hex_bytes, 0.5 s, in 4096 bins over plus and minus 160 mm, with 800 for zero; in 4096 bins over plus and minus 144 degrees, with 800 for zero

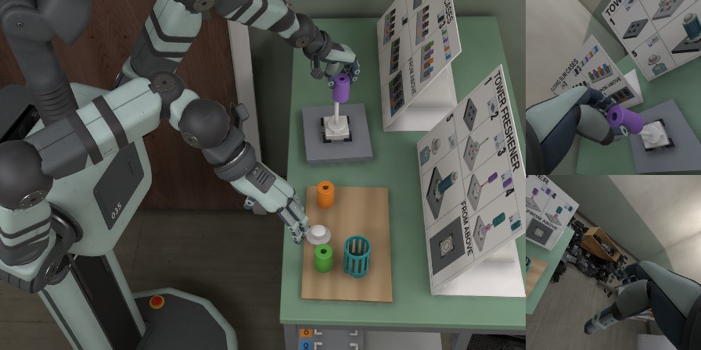R -37 877 625, 0 100 0, 87 0 -50, 81, tips 13 -10 103, 18 89 104, 3 90 105, -11 90 102. L 106 1096 1148, 0 100 0, -91 0 -41, 29, tips 13 -18 104, 18 -60 105, 3 -60 106, -10 -54 102. Base. Camera 2165, -5 78 63, 100 7 0

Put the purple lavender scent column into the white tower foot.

80380780380080080000080080080080080080080080080080080080071D7D68737FE8037BED12800800800800800800800800800800800800800800800
